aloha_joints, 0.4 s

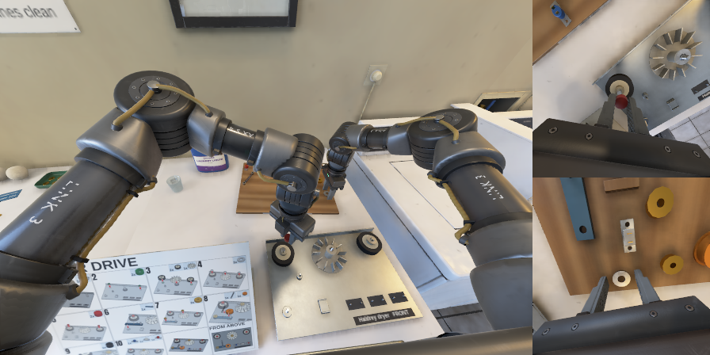R joints 95 26 -126 68 -60 16 44, 624 -323 24, 0 0 -100, 100 1 0, 46. L joints 106 -15 -104 99 -69 12 -26, 380 -94 130, 0 0 -100, -78 -63 0, 21. Torso joints 772. Base. Camera 132 -8 612, 72 -6 -69, -9 -100 0
[1.845, -0.269, -1.813, 1.735, -1.213, 0.212, -0.449, 0.19, 1.658, 0.452, -2.199, 1.179, -1.045, 0.285, 0.766, 0.42, 0.772, 0.000, 0.000, 0.000]

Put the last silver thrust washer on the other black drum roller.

[1.845, -0.269, -1.814, 1.734, -1.213, 0.212, -0.450, 0.10, 1.657, 0.456, -2.196, 1.177, -1.041, 0.290, 0.762, 0.21, 0.772, 0.000, 0.000, 0.000]
